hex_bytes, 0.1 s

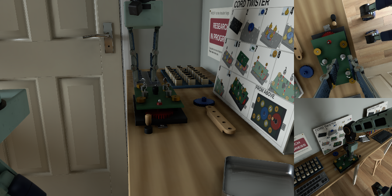R -10 150 698, 0 100 1, -100 0 -7, 30. Base. Camera 261, -1 30 95, 100 2 0

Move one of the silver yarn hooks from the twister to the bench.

80480187E8008007F2C84800800800
